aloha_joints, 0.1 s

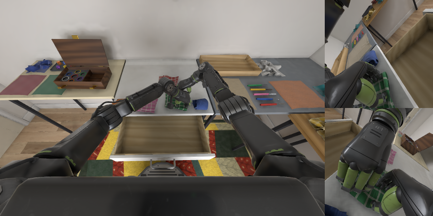R joints 60 11 -33 33 71 -87 -84, 587 -138 798, -7 0 -100, 0 100 0, 38, tips 15 20 124, 21 73 126, 4 73 125, -13 74 121, -28 75 109. L joints 56 3 -66 67 66 -59 -41, 503 -125 799, 16 0 -99, 0 100 0, 38, tips 15 -20 124, 21 -74 125, 4 -73 125, -13 -73 122, -27 -76 110. Torso joints 400. Base. Head 0 55. Camera 96 -1 1362, 57 0 -82, 0 -100 0
[0.972, 0.044, -1.160, 1.170, 1.149, -1.021, -0.719, 0.39, 0.015, -0.020, 0.124, 0.021, -0.074, 0.125, 0.004, -0.073, 0.125, -0.013, -0.073, 0.122, -0.027, -0.076, 0.110, 1.055, 0.191, -0.576, 0.568, 1.238, -1.511, -1.459, 0.40, 0.015, 0.020, 0.124, 0.021, 0.073, 0.126, 0.004, 0.073, 0.125, -0.013, 0.074, 0.121, -0.028, 0.075, 0.109, 0.400, 0.000, 0.000, 0.000, -0.002, 0.961]

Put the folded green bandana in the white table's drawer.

[0.967, 0.039, -1.161, 1.159, 1.149, -1.014, -0.727, 0.40, 0.015, -0.020, 0.124, 0.021, -0.074, 0.125, 0.004, -0.073, 0.125, -0.013, -0.073, 0.122, -0.027, -0.076, 0.110, 1.052, 0.188, -0.576, 0.559, 1.237, -1.504, -1.468, 0.39, 0.015, 0.020, 0.125, 0.021, 0.073, 0.126, 0.004, 0.073, 0.125, -0.013, 0.074, 0.121, -0.028, 0.076, 0.109, 0.400, 0.000, 0.000, 0.000, -0.004, 0.961]
